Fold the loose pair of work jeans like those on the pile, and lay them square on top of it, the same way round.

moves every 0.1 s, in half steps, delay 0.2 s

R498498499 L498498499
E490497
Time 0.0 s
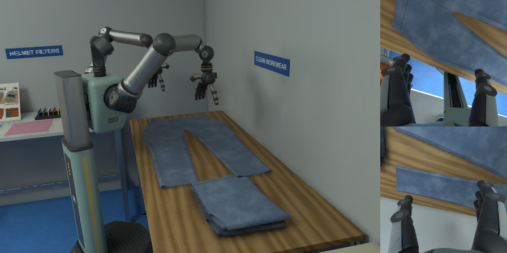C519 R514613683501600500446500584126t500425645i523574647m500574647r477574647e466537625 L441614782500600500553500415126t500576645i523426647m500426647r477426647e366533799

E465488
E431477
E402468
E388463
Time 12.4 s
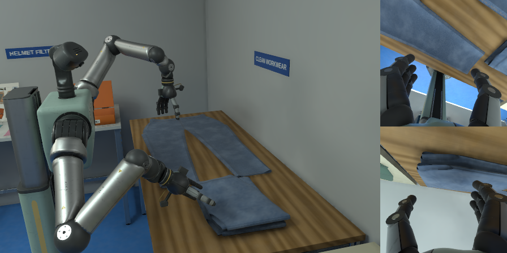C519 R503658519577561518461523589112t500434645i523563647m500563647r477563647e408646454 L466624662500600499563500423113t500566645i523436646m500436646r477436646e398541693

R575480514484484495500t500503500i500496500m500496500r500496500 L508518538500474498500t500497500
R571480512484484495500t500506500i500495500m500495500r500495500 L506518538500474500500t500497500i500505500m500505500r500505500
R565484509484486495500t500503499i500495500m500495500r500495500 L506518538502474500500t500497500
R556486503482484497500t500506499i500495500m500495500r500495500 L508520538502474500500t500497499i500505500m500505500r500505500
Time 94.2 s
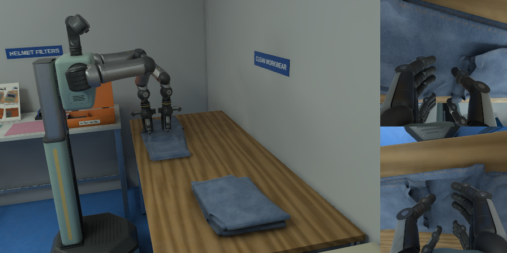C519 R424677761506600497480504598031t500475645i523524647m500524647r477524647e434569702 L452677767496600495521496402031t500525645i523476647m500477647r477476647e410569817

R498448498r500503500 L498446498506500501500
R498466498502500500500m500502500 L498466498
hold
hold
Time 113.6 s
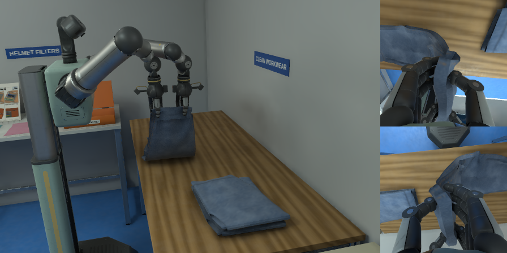C519 R453616638502600504480497598011t500487643i523509645m500516647r477511646e438526564 L483618646496600504520504402011t500510642i523488645m500482647r477487645e424540686

hold
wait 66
B500503500
B500512500
B500526500
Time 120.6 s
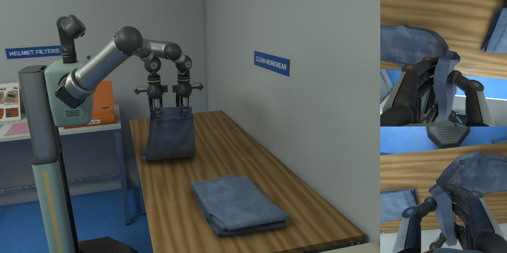C519 R453616638502600504480497598011t500487643i523509645m500516647r477511646e438526564 L483618646495600504520504402011t500510642i523488645m500482647r477487645e424540686

B499540500
B499551500
Lr500508497 B499558500
B499560500
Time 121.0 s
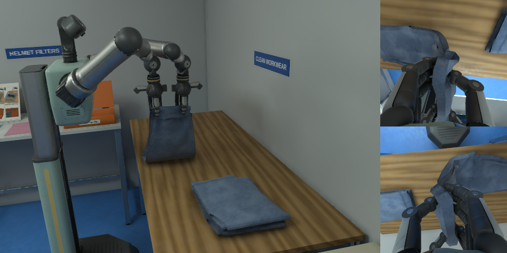C519 R451616646502600504480496598011t500487643i523509645m500516647r477511646e436526575 L482618655495600504519505402011t500510642i523488645m500482647r477487645e422540696

B499558500
B499552500
B499544500
B500531500
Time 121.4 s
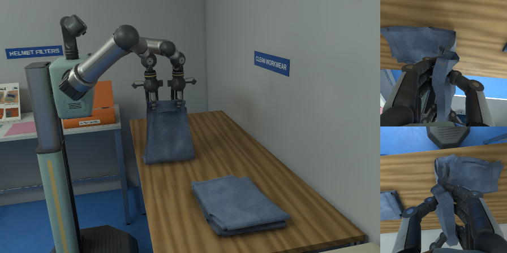C519 R444616674502600503480497598011t500487643i523509645m500516647r477511646e430526599 L475618682496600503520504402011t500510642i523488645m500482647r477487645e416540721

B500518500
hold
hold
hold
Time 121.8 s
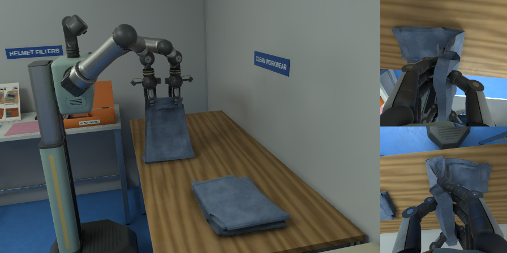C519 R441616689502600503480497598011t500487643i523509645m500516647r477511646e427526613 L472618697496600503520504402011t500510642i523488645m500482647r477487645e413540735

hold
hold
hold
hold
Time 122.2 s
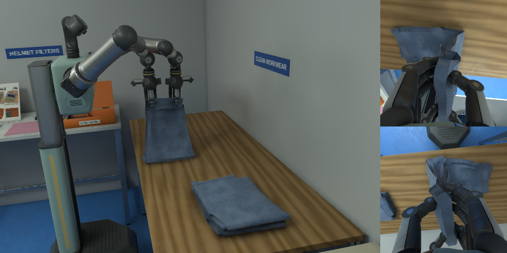C519 R441616686502600504480497598011t500487643i523509645m500516647r477511646e427526613 L472618694495600504519505402011t500510642i523488645m500482647r477487645e413540735

hold
hold
hold
hold
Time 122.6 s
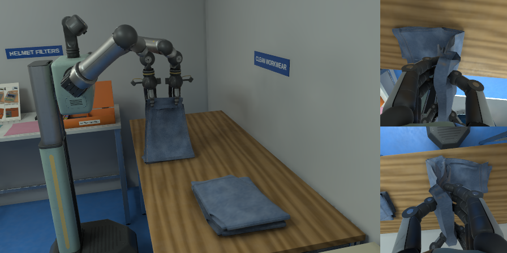C519 R441616687502600504480497598011t500487643i523509645m500516647r477511646e427526613 L472618695496600503520504402011t500510642i523488645m500482647r477487645e413540735

hold
hold
hold
hold
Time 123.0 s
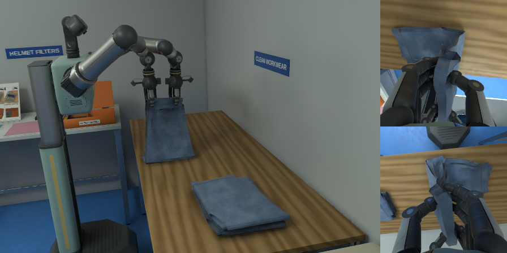C519 R441616687502600504480497598011t500487643i523509645m500516647r477511646e427526613 L472618695496600504520504402011t500510642i523488645m500482647r477487645e413540735

hold
hold
hold
hold
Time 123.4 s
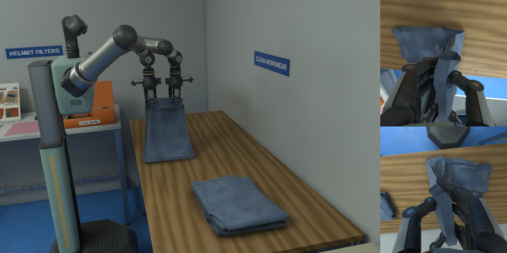C519 R441616687502600504480497598011t500487643i523509645m500516647r477511646e427526613 L472618695496600504520504402011t500510642i523488645m500482647r477487645e413540735

hold
hold
hold
hold
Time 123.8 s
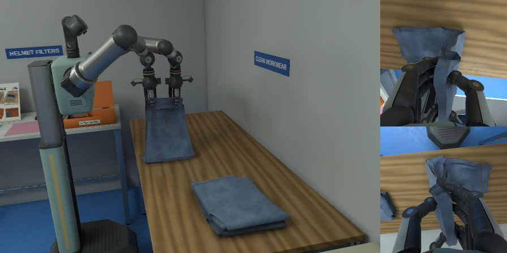C519 R441616687502600504480497598011t500487643i523509645m500516647r477511646e427526613 L472618695496600504520504402011t500510642i523488645m500482647r477487645e413540735

hold
hold
hold
hold
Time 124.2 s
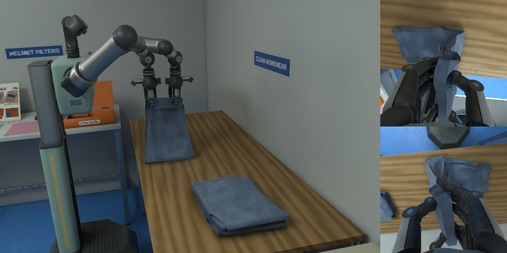C519 R441616687502600504480497598011t500487643i523509645m500516647r477511646e427526613 L472618695496600504520504402011t500510642i523488645m500482647r477487645e413540735

hold
hold
hold
hold
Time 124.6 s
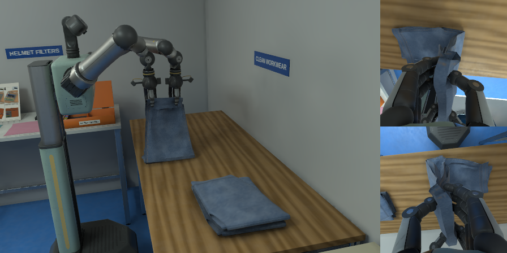C519 R441616687502600504480497598011t500487643i523509645m500516647r477511646e427526613 L472618695496600504520504402011t500510642i523488645m500482647r477487645e413540735

hold
hold
hold
hold
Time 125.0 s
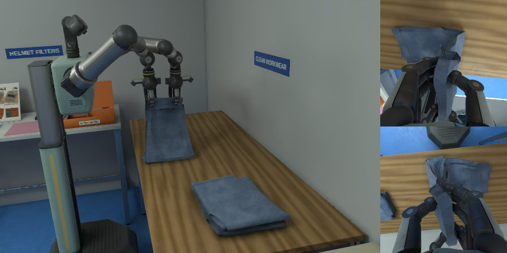C519 R441616687502600504480497598011t500487643i523509645m500516647r477511646e427526613 L472618695496600504520504402011t500510642i523488645m500482647r477487645e413540735

hold
hold
hold
hold
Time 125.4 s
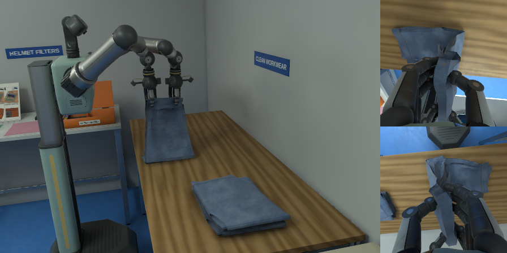C519 R441616687502600504480497598011t500487643i523509645m500516647r477511646e427526613 L472618695496600504520504402011t500510642i523488645m500482647r477487645e413540735

hold
hold
hold
hold
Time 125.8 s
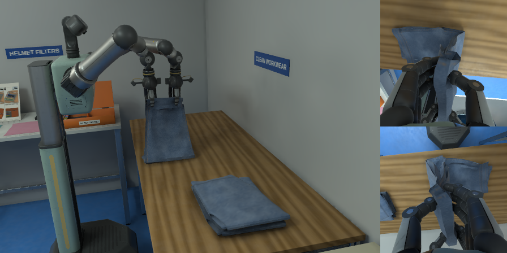C519 R441616687502600504480497598011t500487643i523509645m500516647r477511646e427526613 L472618695496600504520504402011t500510642i523488645m500482647r477487645e413540735

hold
hold
hold
hold
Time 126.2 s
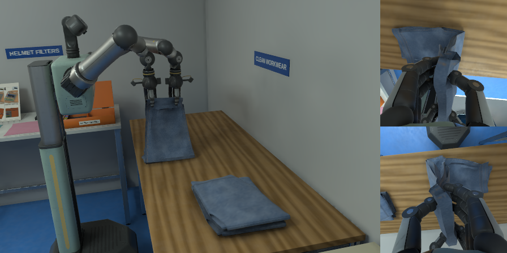C519 R441616687502600504480497598011t500487643i523509645m500516647r477511646e427526613 L472618695496600504520504402011t500510642i523488645m500482647r477487645e413540735

R497498493496500499500 L495498493496498499500
R497500483492498498500 L495498485492498498500
R495504476490496498500e491484506 L497500477490498498500e500496510
R496506471489496496500m500487496e483474511 L495504473486496497500e501494515
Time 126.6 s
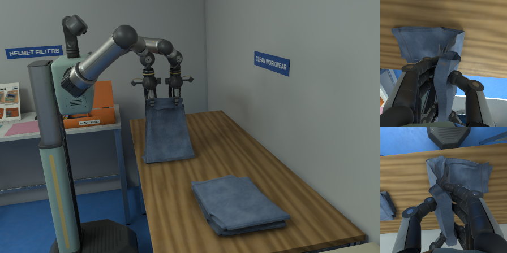C519 R441616686502600502480499598011t500487643i523509645m500516647r477511646e427525613 L472618694496600502520502402011t500510642i523488645m500482647r477487645e413540736

R495508473485496495500e490480518 L495506474484496497500e507498526
R494512478484496497500e501490523 L494508478484496497500e510506533
R495514485484496497500i500492497m500487495r500490496e507494528 L495510485484496497500
R496514489486496497500e508496530 L496512491484496497500
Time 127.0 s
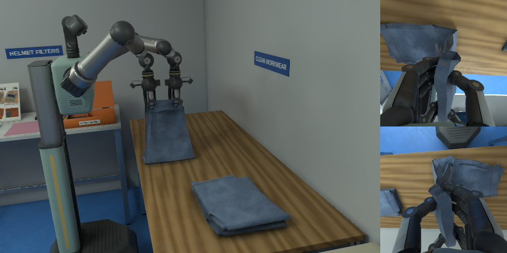C519 R441618680505600494477507597011t500487643i523509645m500516647r477511646e424522615 L472619688497600493522494403011t500510643i523488645m500482647r477487645e413539739

R495516497490498498500e511502527 L495512497488496498500
R493520503494500499500m500487495e512508523 L493514503
R493524505e514512519 L495520505
R494526507e517514518 L494526509
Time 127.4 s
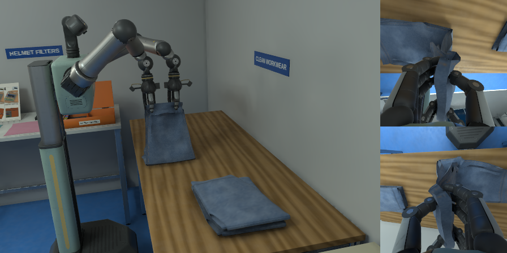C519 R441622677506599485475516595011t500487643i523508645m500515647r477510646e426521621 L472622685500599483525484405011t500510643i523488645m500482647r477487645e416541748

R493530515e518516524 L493530515
R491534523 L491534525
R488536536 L488538536
R487540546 L486542548
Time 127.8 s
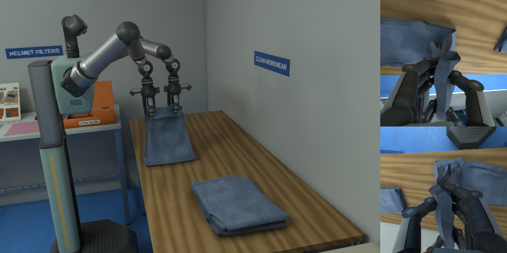C519 R440628678506598484475517595011t500487643i523508645m500515647r477510646e429523625 L471628687500599483525483405011t500510643i523488645m500482647r477487645e417544752

R485544554 L483544554498500500500
R482544558 L482542558
R482540558 L483540556
R483538554e513524568 L483536554e500528551
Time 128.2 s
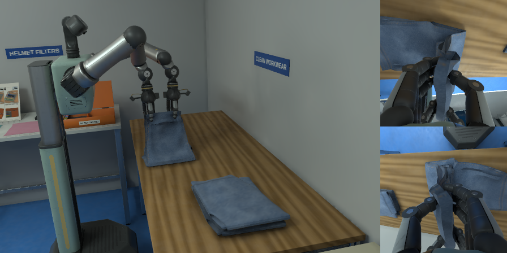C519 R438637688506598484475518595011t500487643i523508645m500515647r477510646e434529636 L469638696500598483525483405011t500510643i523488645m500482647r477487645e419549763

R484534550 L483534552
R484532548500500498500 L484532550
R484532550 L484532550
R486530548 L486530548
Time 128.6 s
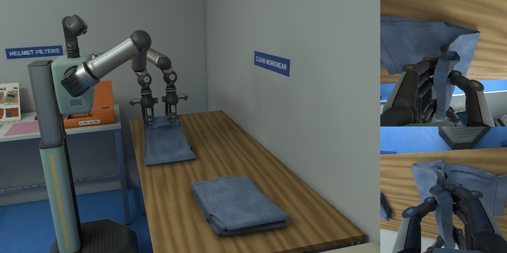C519 R434647701506598483475518595011t500487643i523508645m500515647r477510646e437536653 L465647709500598482525483405011t500510643i523488645m500482647r477487645e418555778

R486530548 L486530550
R486528550 L486528550
R484526550e500538549 L486526550
R484526550e498538549 L484526550
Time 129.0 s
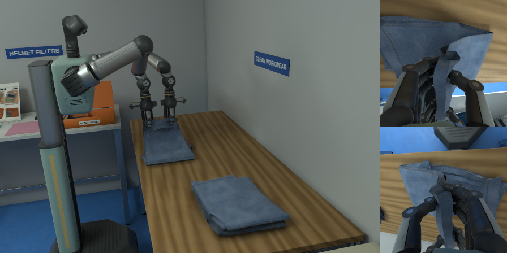C519 R432654710507598483475518595011t500487643i523508645m500515647r477510646e438540662 L463654718500598482525483405011t500510643i523488645m500482647r477488645e416557785

R486526550e492530549 L484524550
R486522548 L486522548
R486518538 L486516538500500502500
R490510527 L490510527
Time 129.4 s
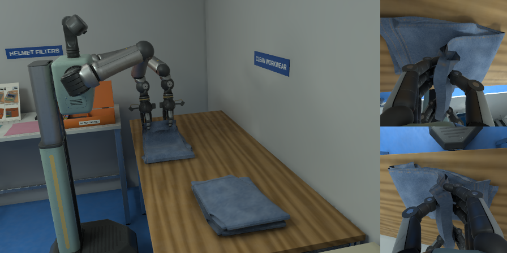C519 R429660722507598483475518595011t500487643i523508645m500515647r477510646e436547674 L460660730501598482525483405011t500510643i523488645m500482647r477488645e413560794

R494504511 L495504513
R498500502
hold
hold
